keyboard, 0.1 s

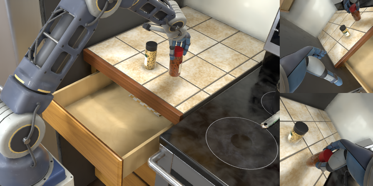R 162 705 1090, 0 100 0, 51 0 86, 37, tips 13 13 104, 17 61 105, 4 63 105, -11 56 102. L -185 610 1148, 0 100 0, -72 0 -69, 81, tips 13 10 103, 18 -89 104, 3 -89 105, -11 -90 102. Camera 1742, 3 63 77, 100 -5 0

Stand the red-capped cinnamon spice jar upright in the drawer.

R> a23 f1 s2 x15
